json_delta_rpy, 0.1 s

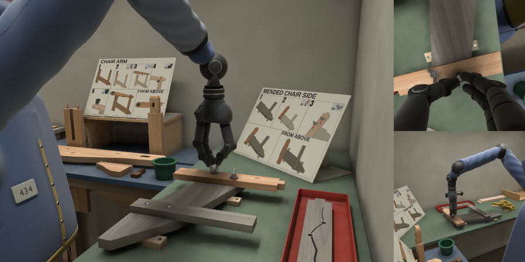R 593 184 898, 1 0 -100, -86 51 -1, 3, tips 0 -12 173, 15 10 177, -15 18 180. Base. Camera 676 -729 1175, -14 97 -21, 99 14 -1

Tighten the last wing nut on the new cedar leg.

{"arm": {"position": {"x": -7.4, "y": -3.2, "z": 12.1}, "rotation": {"roll": -0.8, "pitch": -2.9, "yaw": 6.4}, "grip": 0.27, "thumb": {"thumb_x": 0.0, "thumb_y": -11.2, "thumb_z": 1.0}, "index": {"index_x": 0.0, "index_y": 8.7, "index_z": 0.5}, "middle": {"middle_x": 0.0, "middle_y": 7.0, "middle_z": -0.5}}}
